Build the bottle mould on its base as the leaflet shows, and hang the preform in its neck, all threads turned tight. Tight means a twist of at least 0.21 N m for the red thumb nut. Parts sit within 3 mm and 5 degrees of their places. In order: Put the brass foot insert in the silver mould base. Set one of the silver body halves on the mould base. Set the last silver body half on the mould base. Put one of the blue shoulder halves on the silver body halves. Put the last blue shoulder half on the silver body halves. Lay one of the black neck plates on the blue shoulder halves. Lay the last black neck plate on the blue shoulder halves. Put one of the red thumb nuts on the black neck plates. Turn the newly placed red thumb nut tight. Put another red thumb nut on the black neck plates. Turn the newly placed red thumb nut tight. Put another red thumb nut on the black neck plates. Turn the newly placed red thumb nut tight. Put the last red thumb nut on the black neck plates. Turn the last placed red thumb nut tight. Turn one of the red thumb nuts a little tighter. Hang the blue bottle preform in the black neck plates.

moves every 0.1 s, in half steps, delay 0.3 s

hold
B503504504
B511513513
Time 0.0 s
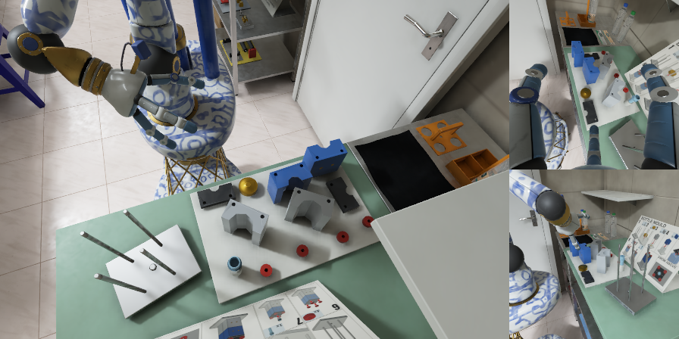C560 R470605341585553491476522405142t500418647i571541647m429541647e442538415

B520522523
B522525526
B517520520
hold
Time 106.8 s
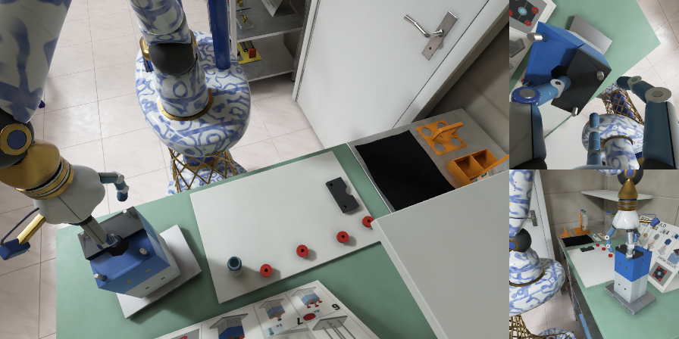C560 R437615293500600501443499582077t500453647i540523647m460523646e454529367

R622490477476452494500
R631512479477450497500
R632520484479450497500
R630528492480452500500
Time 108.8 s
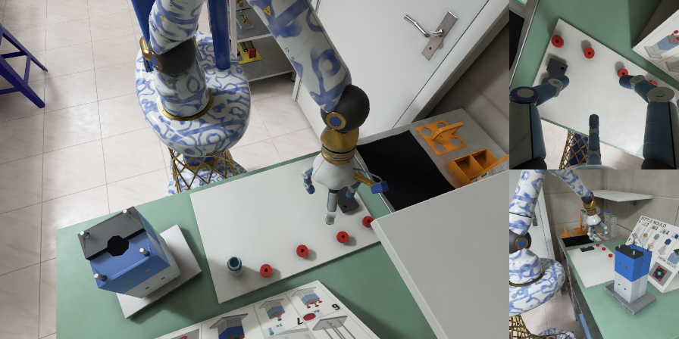C560 R550642316515597481407507465084t500450647i543525647m457525646e486536368

R510552522503498497500
R500530504
R498508499501500498500
hold
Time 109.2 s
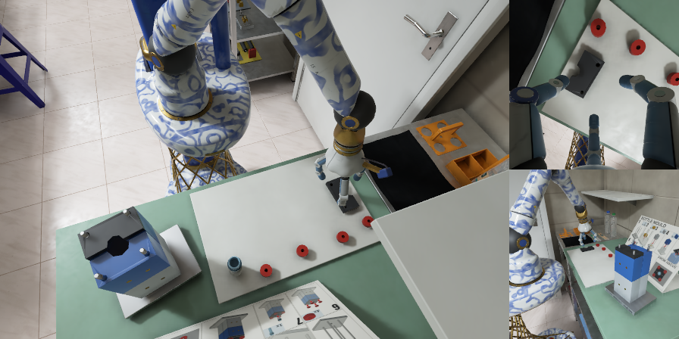C560 R561656331517598488409511459084t500450647i543525647m457525646e495542365

hold
hold
hold
R502514495507500510500
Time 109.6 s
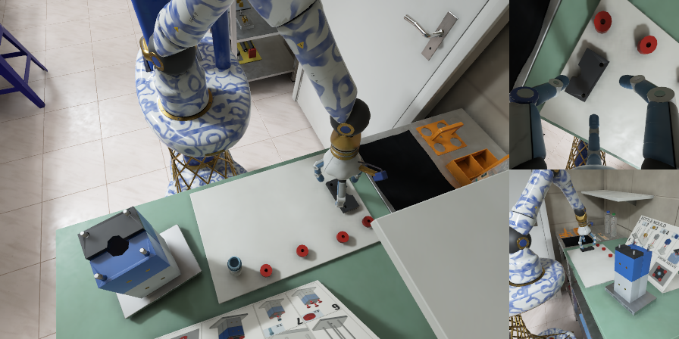C560 R561660332518598489410512459084t500450647i543525647m457525646e497543364

R507530490513500521500
R510540487516500524500
R507540490514500523500t500503500i498498500m503499500
R502536495507500514500t500505500i496497500m504498500
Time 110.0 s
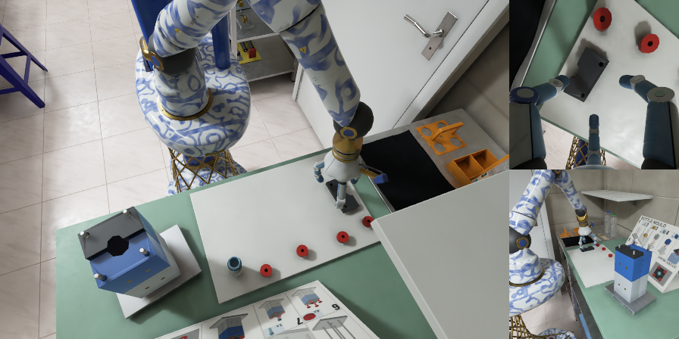C560 R561662331513599492409509460084t500450647i543525647m457525646e498545363

R501530498t500505500
R500518500500500500500t500505500i496498500m504497500
Rt500505500i496498500m504497500
Rt500499500i495498500m504497500
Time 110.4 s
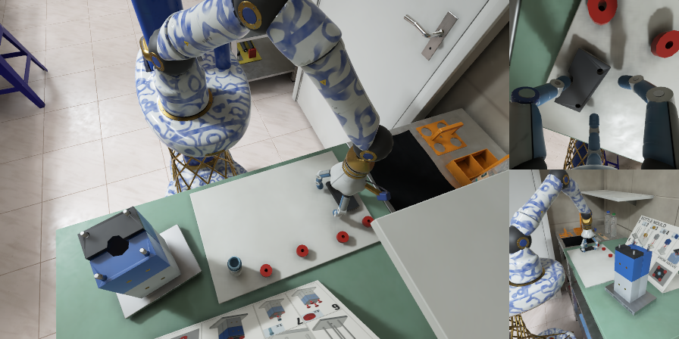C560 R562671330500600500408500460078t500453647i541523647m459524646e506555357

Rt500499500i496498500m504498500
Ri496497500m504498500
Ri496497500m504498500
Ri496497500m504498500
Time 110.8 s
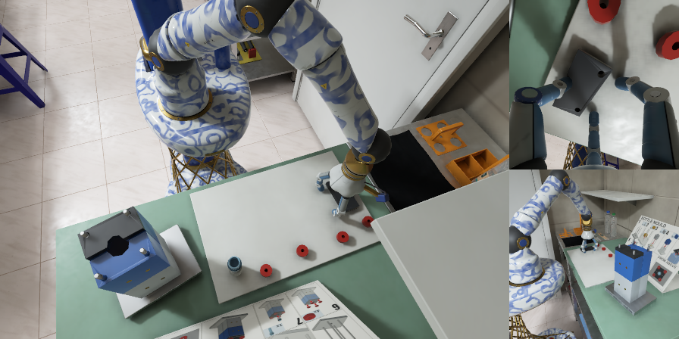C560 R562672330500600500408500460070t500455647i537521647m463521646e507557356

Ri495498500m504498500
Ri495498500m504498500
Ri495498500m504498500
Ri496497500m504498500
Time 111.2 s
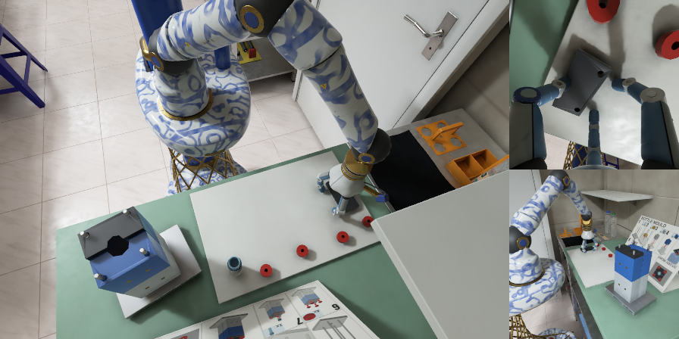C560 R562672330500600500408500460065t500455647i533519647m467519647e507556356

Ri496497500m504498500
Ri496497500m504498500
Ri495497500m504497500
Ri495498500m504497500
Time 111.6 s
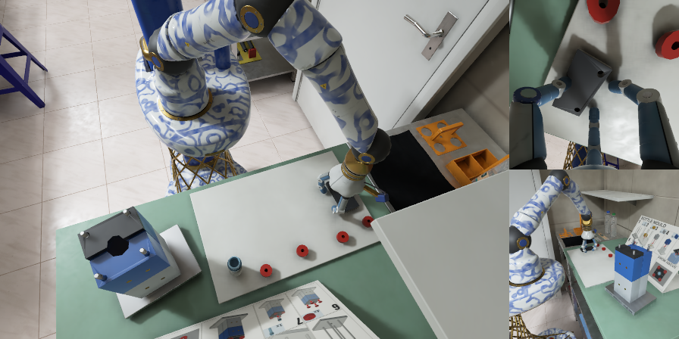C560 R562672330500600500408500460057t500455647i528516647m472516647e507556356

Ri495498500m504497500
Ri495497500m504498500
Ri496497500m504498500
Ri496497500m504498500
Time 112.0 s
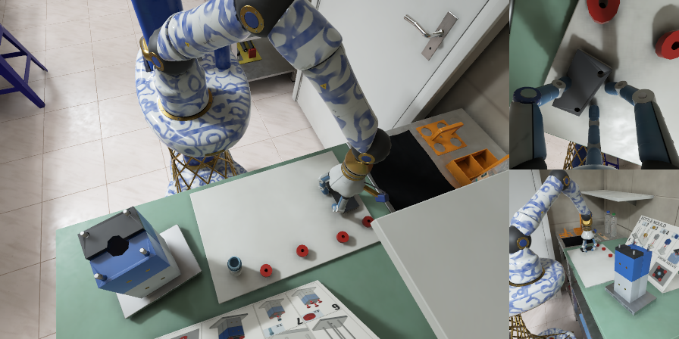C560 R562672330500600500408500460050t500455647i523513647m476513647e507556356

Ri495497500m504498500
Ri495497500m504498500
Ri495497500m504498500
Ri495497500m504498500
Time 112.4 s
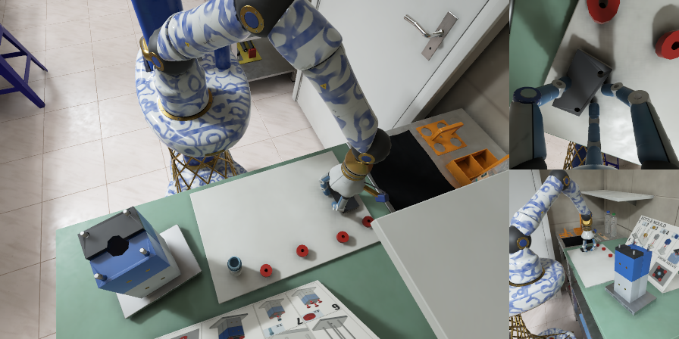C560 R562672330500600500408500460043t500455647i518510647m481511647e507556356

Ri495497500m504497500
Ri495497500m504497500
Ri495497500m504497500
Ri495497500m505498500
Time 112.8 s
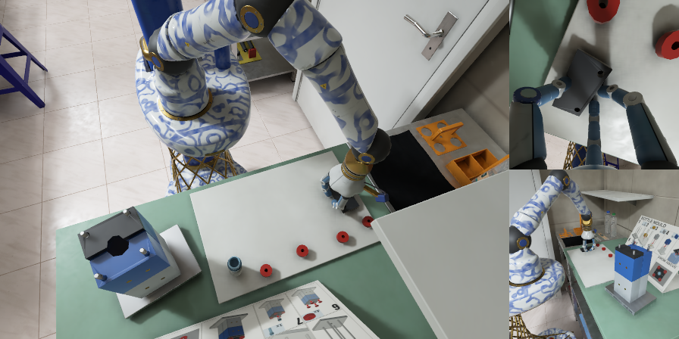C560 R562672330500600500408500460035t500455647i512507647m485509647e507556356

Ri494497499m505498500
Ri495497499m505497500
Rm505497500
Rm505497500
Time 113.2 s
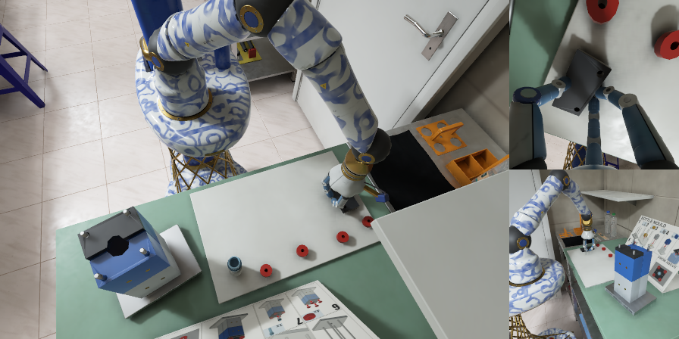C560 R562672330500600500408500460030t500454647i509505648m489506647e507556356

Rt500513498i484490489m514491490
Rt500526493i471483475m527484476
Rt500535487i463479461m534480463
Rt500534488i465479463m533481465
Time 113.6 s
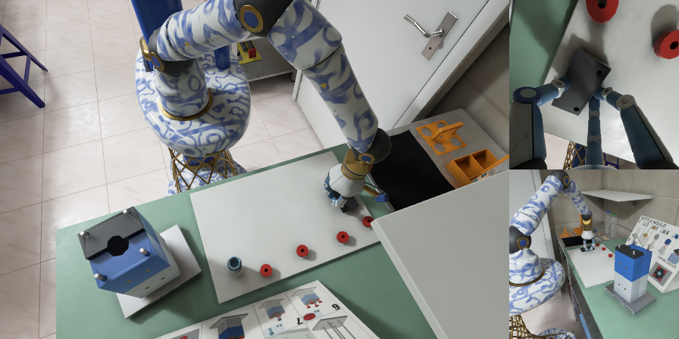C560 R562672330500600500408500460026t500454647i507504648m493504648e507556357

Rt500534488i464479464m534481466
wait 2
R498476499
R495450498498498499500
R476420490491490496500i464479463
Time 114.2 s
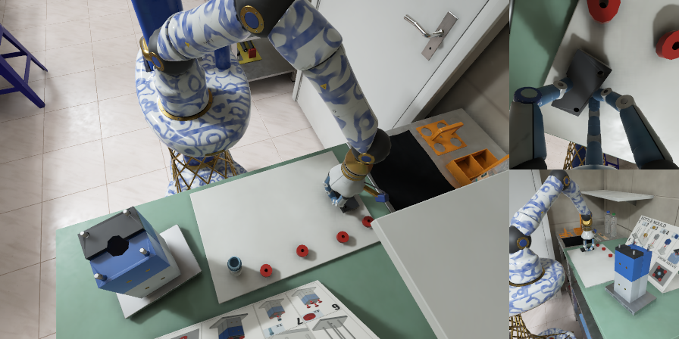C560 R562672330500600500408500460020t500457646i504503646m495503646e507557356

R455400478484480491500
R432396466478470490500
R416404457477464492500
R407412453477460497500
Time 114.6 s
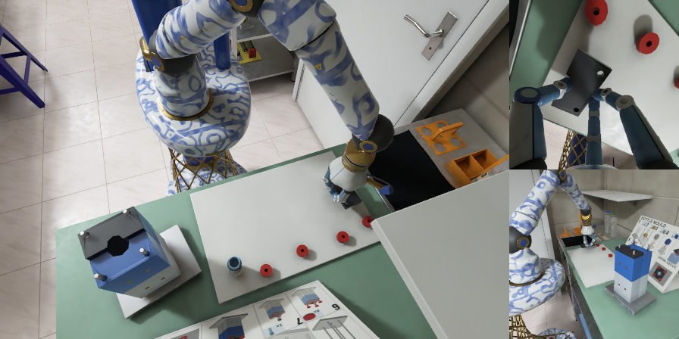C560 R559660328502600495411500455020t500457646i504503646m495503646e503550359

R402416448478456499500
R399420447481456503500
R398426444482456505500
R396430443484456506500
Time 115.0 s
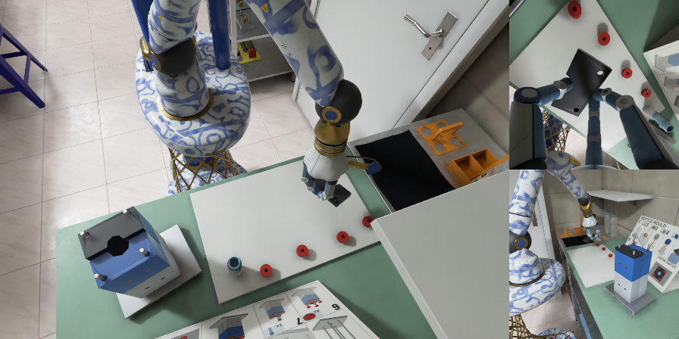C560 R541641318511597480426495433020t500457646i504503646m495503646e483534368

R394432443487456510500
R392436442488454512500
R393438440492454514500
R391440439495454515500
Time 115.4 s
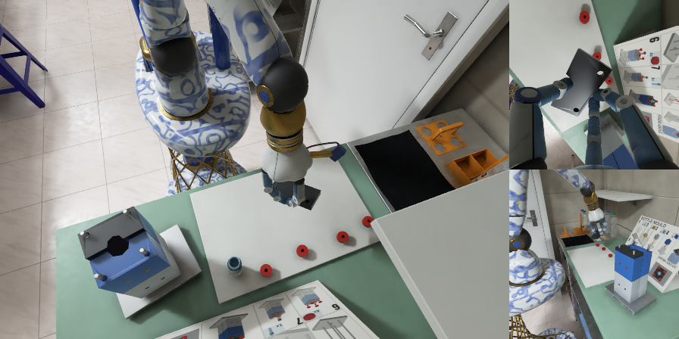C560 R519625307516595473453483414020t500457646i504503646m495503646e466527377

R389444438497454516500
R389448438501452518500
R388452436505452519500
R385460434508450521500
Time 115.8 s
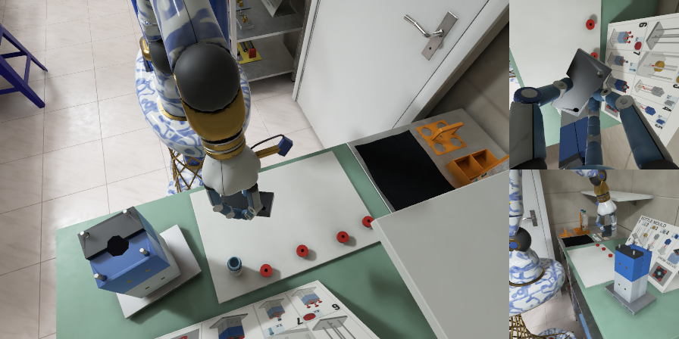C560 R496612294515595473487475404020t500457646i504503646m495503646e459525382

R385468434513450521500
R388482436519450521500
R396500439523454521500
R429522458520468515500
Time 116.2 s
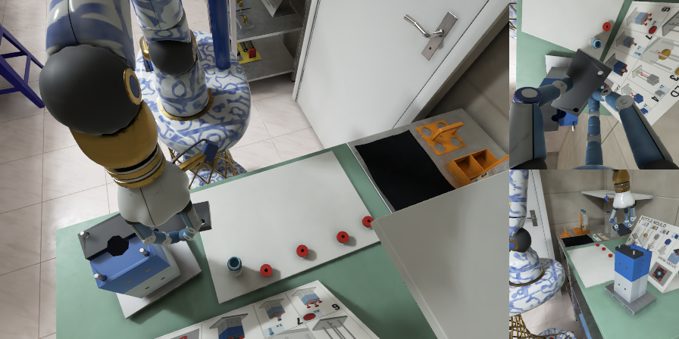C560 R471603281510598482526480406020t500457646i504503646m495503646e456527373

R462534477514484508500
R486524492508494506500
hold
hold
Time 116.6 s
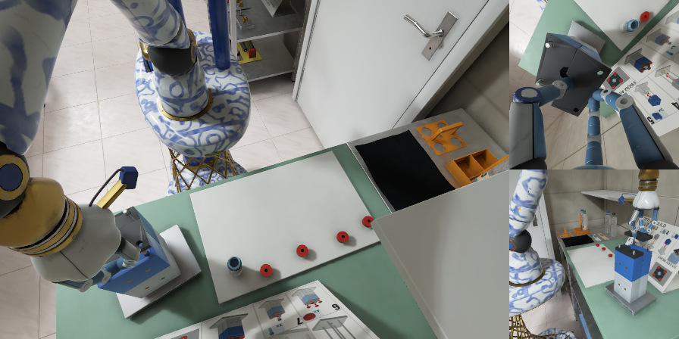C560 R453605271501600499553498415020t500457646i504503646m495503646e452535354

R501496503
hold
R499502502501496498500
R499508502502494496500
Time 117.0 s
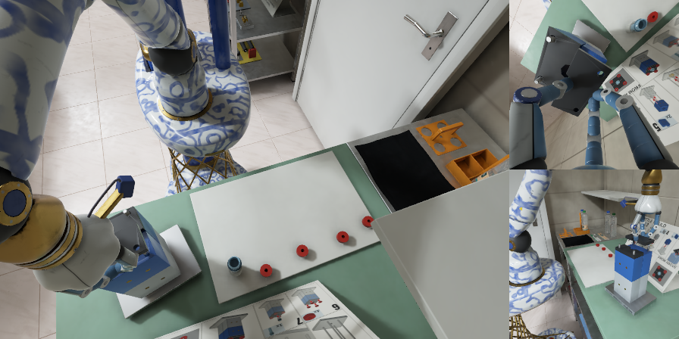C560 R452607271500600501555501416020t500457646i504503646m495503646e452537350

R499508502
R501506503501498498500
R501506503
R499508502
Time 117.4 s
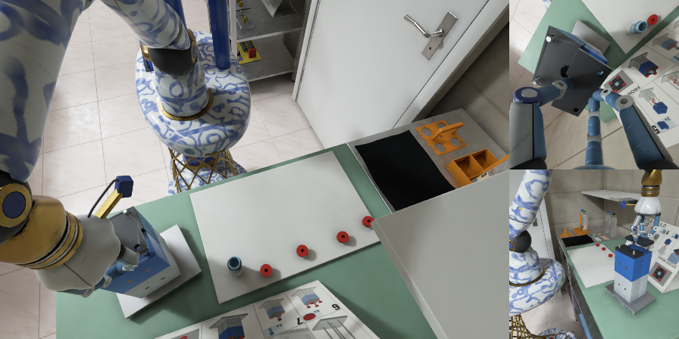C560 R452609271501600501557500418020t500457646i504503646m495503646e451537350

hold
hold
hold
R500504500499500502500
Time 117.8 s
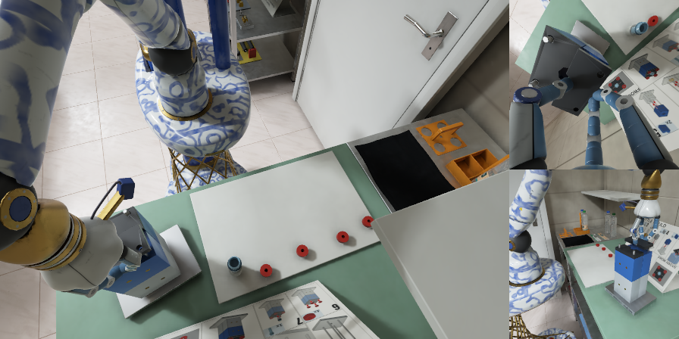C560 R452611271502600501557500418020t500457646i504503646m495503646e451537350

R500510500498500504500
R502512501500500504500
R502512501500500504500
hold
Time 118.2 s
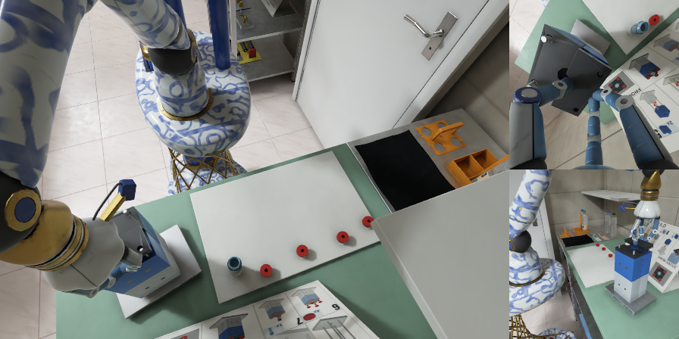C560 R452612271501600501557500418020t500457646i504503646m495503646e451537350

R500500500
hold
hold
R500504500500500500500
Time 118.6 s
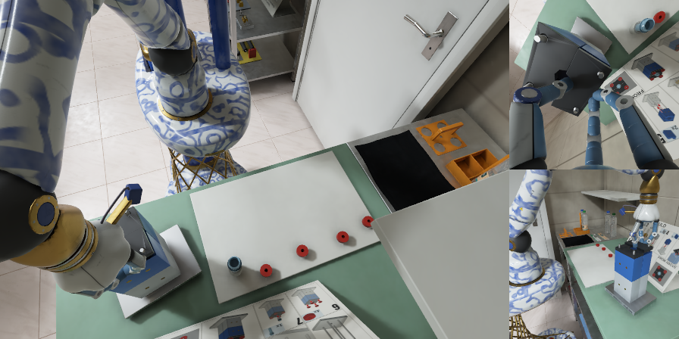C560 R452614271499600500557501418020t500457646i504503646m495503646e452537350

R500512500
R500510500
hold
hold
R500500500t500526492i471483474m527484476
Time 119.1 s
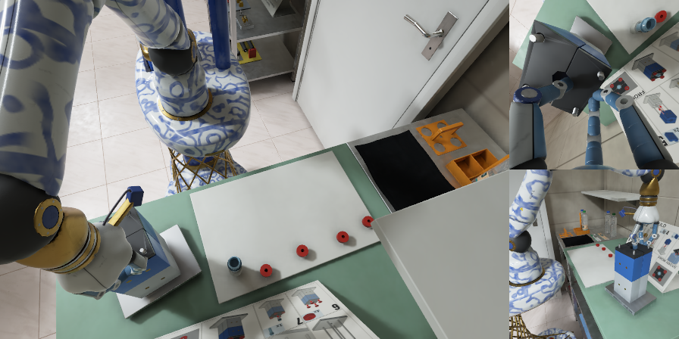C560 R452616271499600500557501418020t500457646i504503646m495503646e452538350

Rt500509498i489493493m510494493
R500498500t500499500i501500500m499500500
Rt500499500i501500500m499500500
Rt500499500i501501500m499501500
Rt500499500i502501499m499501499
Rt500495500i506503499m495503499
Rt500488500i516508499m485508500
Rt500483500i527514499m475514500
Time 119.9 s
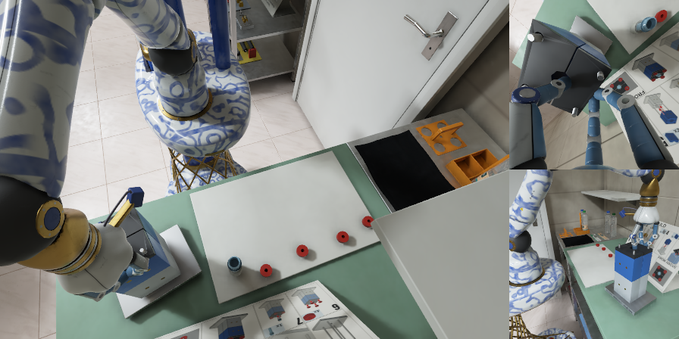C560 R452616271499600500557501418026t500454646i506505647m492505647e452538349

Rt500486500i529516500m472516500
Rt500493500i522512500m479512500
Rt500494500
Rt500494500
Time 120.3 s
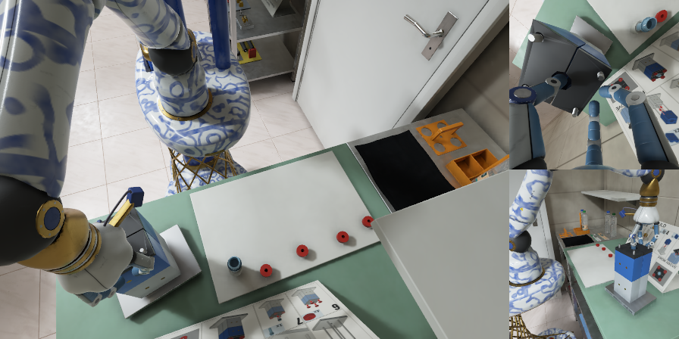C560 R452616271499600501557501418051t500444646i519511646m481511646e452538349

Rt500493499
Rt500492499
Rt500491499
hold
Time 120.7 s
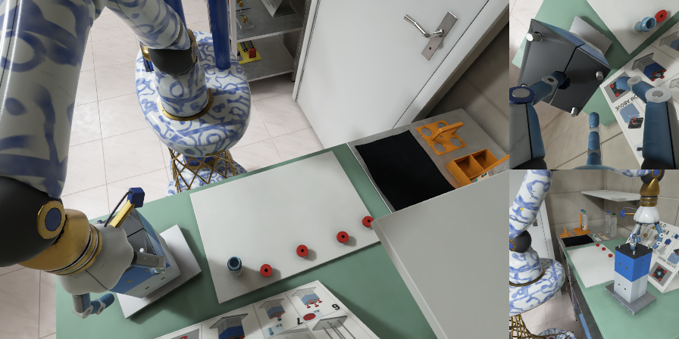C560 R452616270499600500557501418085t500441647i540523646m460523646e452538349

Rt500490499
Rt500490499
Rt500489498
Rt500489498
Rt500488498
Rt500487498
Rt500486498
Rt500485498
Rt500485498
hold
R495500507t500485497
hold
Rt500485497
Rt500484497
hold
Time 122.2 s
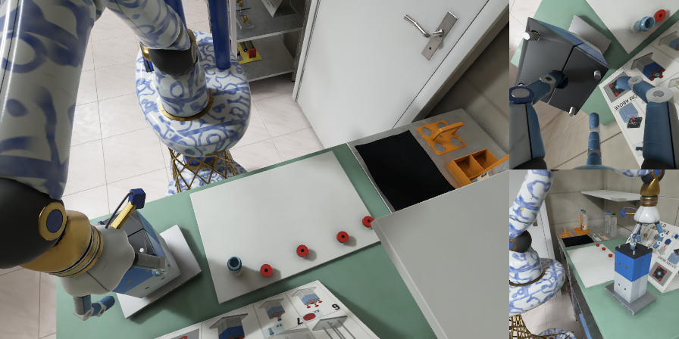C560 R453616270499600500558500418087t500438647i540523646m460523646e452538349

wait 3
Rt500483496
R492488508
R492466508
R510444513493502495500t500503499i495497500m505497500
R540432518481502489500t500519501i490494500m510494500
R578448526473502486500t500525502i490494500m510494500
R607486534470502485500t500518500i490494500m510494500
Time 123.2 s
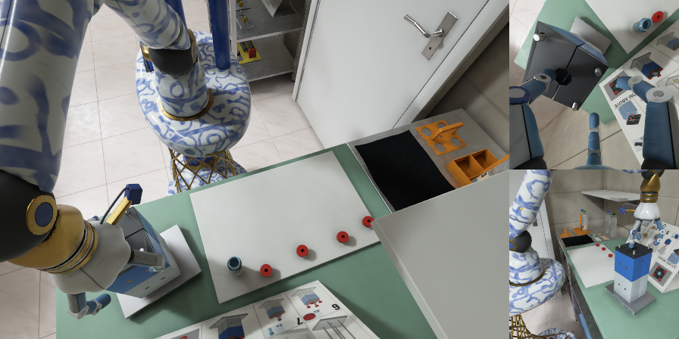C560 R452612271500600500557500418095t500426645i540523646m460523646e452538350

R621520538474502484500t500511500i496498500m504498500
R623538539480504487500t500512500i496498500m504498500
R623546539486504492500t500512500i497499500
R621552538492504494500t500512500
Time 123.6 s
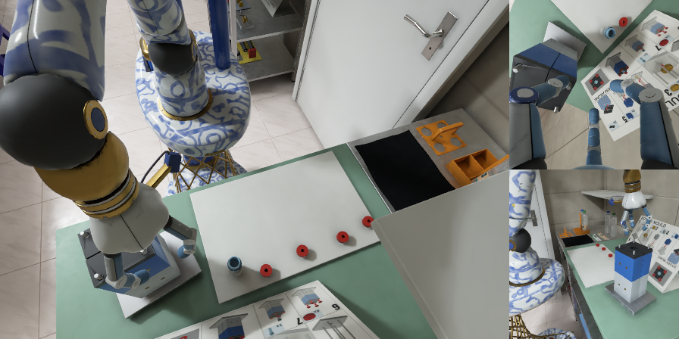C560 R468604275509598482555480419064t500450646i531518646m469518647e454530365

R620556535495502496500t500502499i496498499m504497499
R618558534497502497500t500511497i483490494m517490494
R617560536501502498500t500503500i500500501m501500500
R616562534503502499500t500509498i492495497m508495497
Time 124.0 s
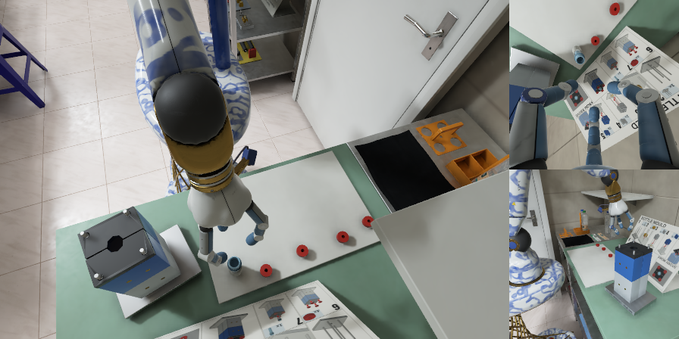C560 R498615284514594470551467420048t500466646i526516646m473516646e459527373

R614566533505502498500t500499502i509505503m492505503e552528455
R613568532507502499500
R611572531510502498500
R608574532510502498500
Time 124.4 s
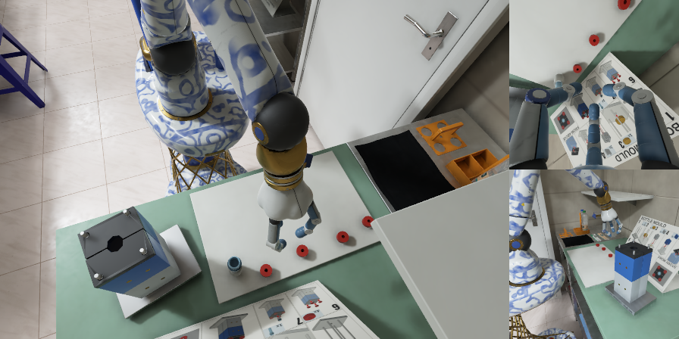C560 R523628291514595471549467419032t500472645i519511644m481511644e469531367

R605576531511502496500
R597578527511500494500
R576572520511500494500m499500500
R549558513509500495500
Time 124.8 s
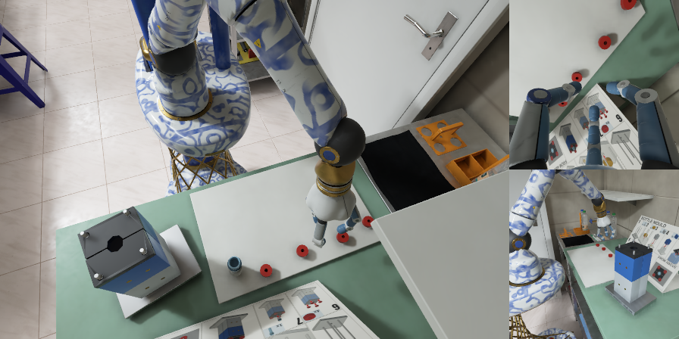C560 R547644298514596477547473416043t500470647i526515646m475515647e483540357

R524538506
R507516503
hold
R498500499
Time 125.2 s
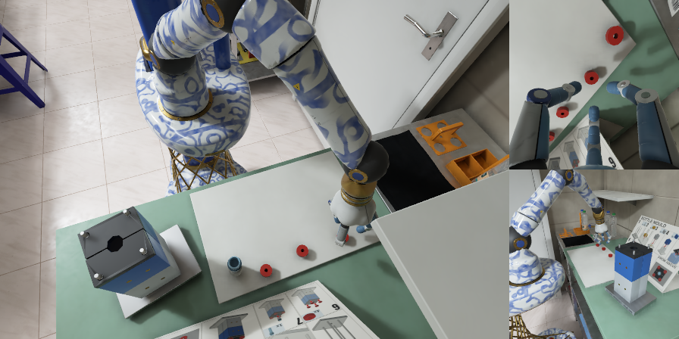C560 R561658302517597484546478414044t500470647i526515646m474515647e495551350

hold
R501508498505500504500
R505522498510500513500
R507534494513500521500
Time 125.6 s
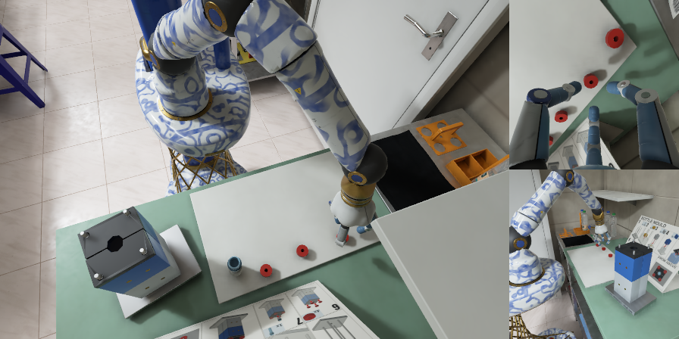C560 R562659302517597484546478414044t500470647i526515646m474515647e496552350

R507542494515500522500
R504540495514500517500t500505500i496497500m504498500
R503536497513500510500
R503524499509500504500t500505500m504498500
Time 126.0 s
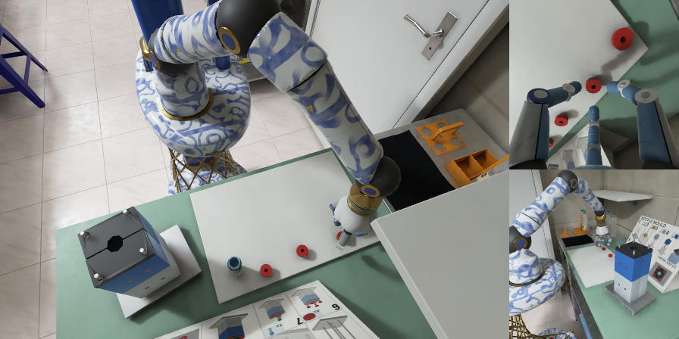C560 R563665302507599492548489413044t500470647i526515646m474515647e500559347

R500510500t500505500i496498500m504498500
Rt500505500i496498500m504498500
R498500499t500505500i496498500m504498500
Rt500505500i496498500m504497500
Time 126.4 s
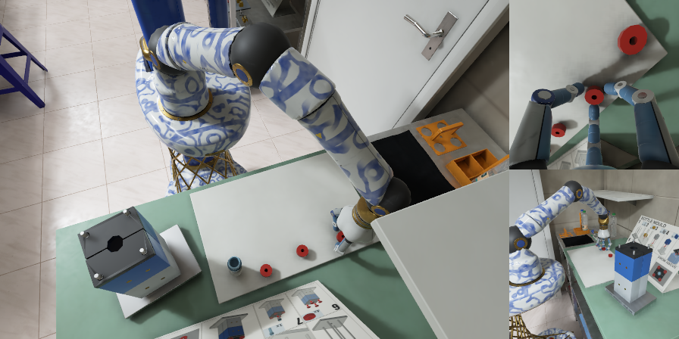C560 R563671301500600500549500413035t500475647i522513646m478513647e505569342

Rt500505500i496498500m504497500
Rt500501499i499499499m502499499
Rt500512494i485491492m516491492
Rt500523486i471483480m529483480
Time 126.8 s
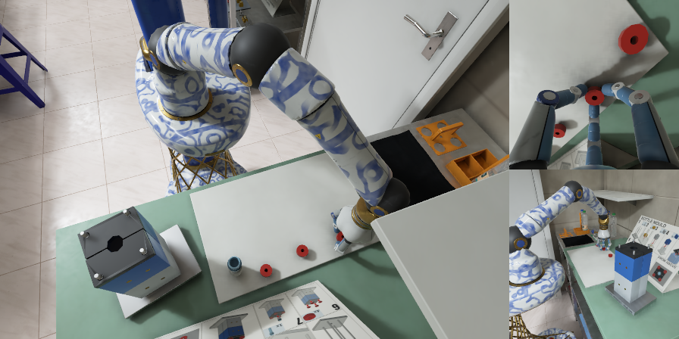C560 R563671301500600500549500413026t500480647i519511647m481511647e505569342

Rt500530481i464479471m536479470
Ri465481472
Ri466481473
hold
